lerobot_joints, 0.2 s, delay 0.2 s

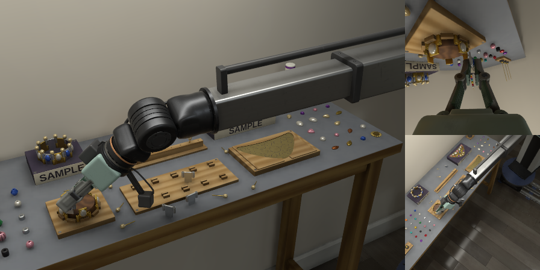R joints -5 86 252 256 -21 -44 43, 1169 41 922, 69 -19 -69, 40 90 16, 7. Torso joints 662. Base. Camera 1119 754 1447, -24 -83 -50, -96 28 0
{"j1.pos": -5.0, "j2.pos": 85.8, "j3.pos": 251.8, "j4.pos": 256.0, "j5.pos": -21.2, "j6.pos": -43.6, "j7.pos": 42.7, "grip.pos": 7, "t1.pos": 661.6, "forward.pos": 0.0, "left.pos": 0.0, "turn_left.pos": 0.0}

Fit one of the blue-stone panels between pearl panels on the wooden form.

{"j1.pos": -5.2, "j2.pos": 85.4, "j3.pos": 254.0, "j4.pos": 258.3, "j5.pos": -22.0, "j6.pos": -44.8, "j7.pos": 43.8, "grip.pos": 5, "t1.pos": 661.6, "forward.pos": 0.0, "left.pos": 0.0, "turn_left.pos": 0.0}
